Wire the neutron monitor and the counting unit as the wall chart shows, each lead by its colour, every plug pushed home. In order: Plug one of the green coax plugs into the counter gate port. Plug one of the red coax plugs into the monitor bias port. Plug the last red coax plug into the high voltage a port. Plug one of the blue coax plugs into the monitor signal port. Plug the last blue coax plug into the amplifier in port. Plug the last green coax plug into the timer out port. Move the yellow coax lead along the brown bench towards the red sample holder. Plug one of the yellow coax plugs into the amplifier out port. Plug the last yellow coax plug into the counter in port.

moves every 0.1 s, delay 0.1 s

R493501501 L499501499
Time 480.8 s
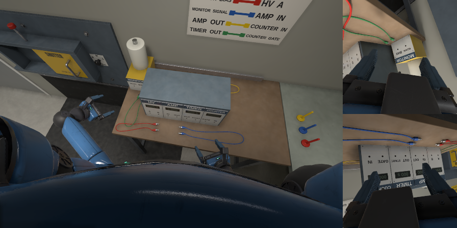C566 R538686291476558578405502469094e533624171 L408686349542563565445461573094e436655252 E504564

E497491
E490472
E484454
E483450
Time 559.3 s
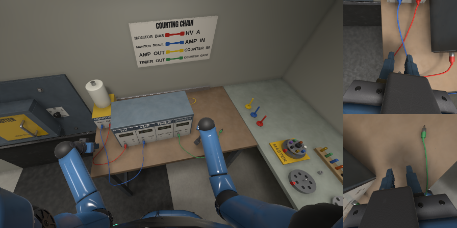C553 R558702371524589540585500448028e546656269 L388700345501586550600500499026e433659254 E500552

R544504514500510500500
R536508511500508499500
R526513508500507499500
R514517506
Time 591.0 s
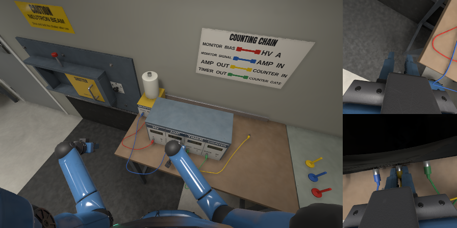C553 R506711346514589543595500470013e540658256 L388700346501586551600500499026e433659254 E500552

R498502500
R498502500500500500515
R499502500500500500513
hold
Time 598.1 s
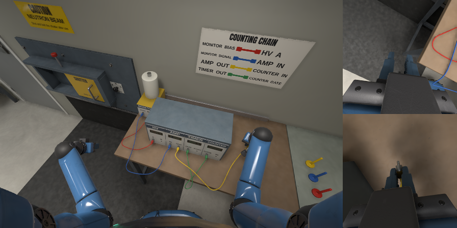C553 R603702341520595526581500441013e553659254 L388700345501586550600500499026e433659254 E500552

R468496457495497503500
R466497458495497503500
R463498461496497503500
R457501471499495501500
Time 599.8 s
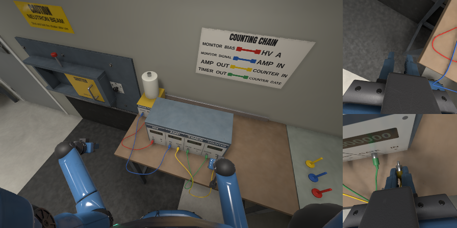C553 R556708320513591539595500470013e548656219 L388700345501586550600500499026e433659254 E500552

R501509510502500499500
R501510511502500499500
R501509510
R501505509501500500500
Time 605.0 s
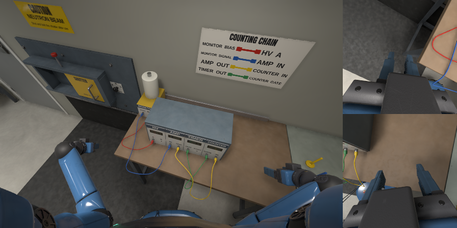C553 R608671300500587550600500499070e543659241 L388700345501586550600500499026e433659254 E500552

hold
hold
hold
hold
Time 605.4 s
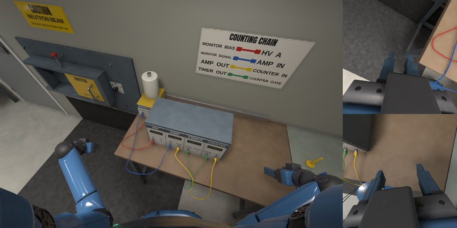C553 R608671300500587550600500499070e543659241 L388700345501586550600500499026e432659254 E500552

done
